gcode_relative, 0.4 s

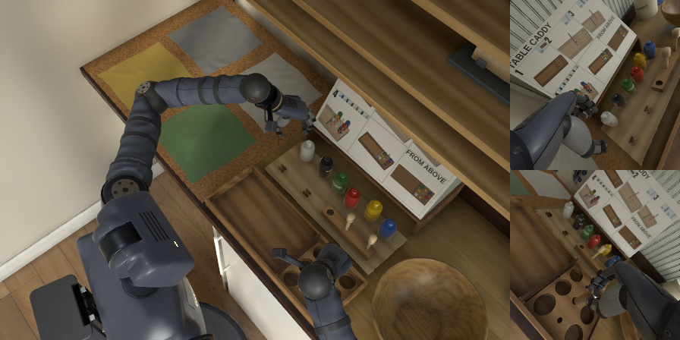R 450 -78 127, 0 0 -100, 87 50 0, 11, tips 16 33 124, 23 59 125, 6 59 125, -10 43 56, -22 42 51. L 557 288 182, 0 0 -100, -97 26 0, 55, tips 15 -12 124, 21 -81 125, 4 -81 125, -13 -82 122, -27 -84 109. Base. Camera 113 -374 1332, 22 45 -87, 90 -44 0

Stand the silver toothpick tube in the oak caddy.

T1 G91 G1 X0.8 Y0.1 Z-4.1 A0.0 B0.0 C0.0 S0.0
T2 G91 G1 X0.0 Y0.0 Z0.0 A0.0 B0.0 C0.0 S55.2
